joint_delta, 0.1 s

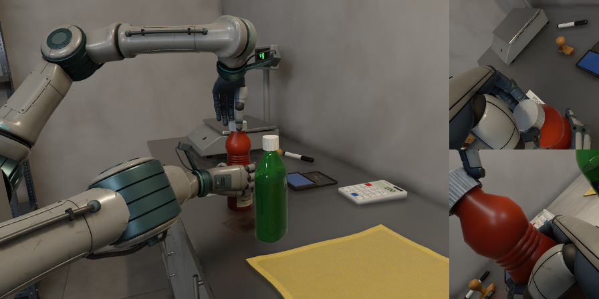R joints 98 -22 66 64 -6 77 -6, 602 327 100, 59 80 -11, 80 -60 1, 34, tips 16 20 120, 21 73 122, 4 65 121, -13 70 119, -27 90 104. L joints 148 27 37 78 -35 -119 142, 581 303 220, 0 0 -100, -20 -98 0, 36, tips 16 -24 121, 21 -76 123, 4 -75 122, -12 -74 120, -28 -76 107. Torso joints 744. Camera 331 -469 374, 26 93 -26, 96 -28 -5

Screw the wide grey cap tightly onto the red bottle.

R499498500497501499500485t500522496i500490499m500492497r501493499l500500501 L509553532547427545413484t503473490i499521496m501509498r500504500l500504500
